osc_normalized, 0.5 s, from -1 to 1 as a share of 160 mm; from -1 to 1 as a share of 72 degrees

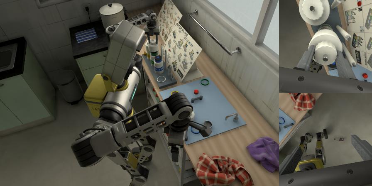R 368 -270 479, 0 0 -100, 0 -100 0, 110. L 55 644 252, 0 0 -100, 100 2 0, 46. Base. Camera 412 -639 1158, -26 63 -74, 96 26 -12

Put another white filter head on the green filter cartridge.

[0.000, 0.000, 0.000, 0.000, 0.000, 0.000, -1.00, -0.001, 0.009, -0.139, 0.000, 0.000, 0.000, 0.26, 0.000, 0.000, 0.000]
